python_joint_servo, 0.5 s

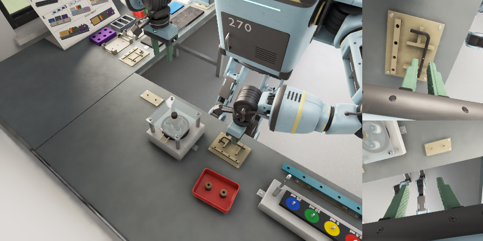R joints 113 52 -80 128 -81 98 78, 370 -207 252, 0 0 -100, -2 -100 0, 51. L joints 93 38 -94 115 71 -82 -12, 399 138 48, 0 0 -100, -100 2 0, 18. Torso joints 457. Base. Camera 872 272 781, -46 -38 -80, -60 80 -3
right.servo_j([1.968, 0.909, -1.394, 2.239, -1.416, 1.719, 1.364])
right.gripper.move(0.051)
left.servo_j([1.615, 0.657, -1.647, 2.005, 1.234, -1.433, -0.206])
left.gripper.move(0.018)
torso.move(0.457)
base.move(0.000, 0.000, 0.000)

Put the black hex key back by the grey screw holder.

right.servo_j([1.969, 0.909, -1.393, 2.240, -1.415, 1.720, 1.364])
left.servo_j([1.813, 0.680, -1.501, 2.100, 1.495, -1.609, -0.171])
left.gripper.move(0.050)
